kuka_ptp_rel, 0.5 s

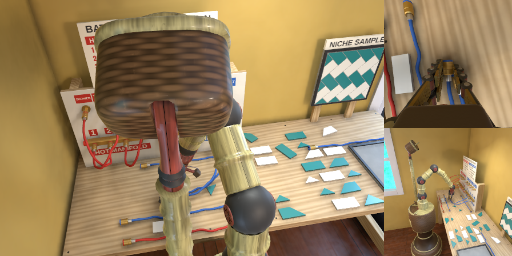R joints 2 3 39 103 37 40 -101, 504 96 34, 3 39 -92, 93 -34 -12, 22. Torso joints 176. Base. Camera -318 268 1057, 73 -27 -62, -37 -93 -3

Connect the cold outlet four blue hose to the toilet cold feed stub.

PTP_REL {A1 8.83, A2 -6.78, A3 -5.42, A4 3.51, A5 -3.41, A6 1.09, A7 16.09}
GRIP(0.0)
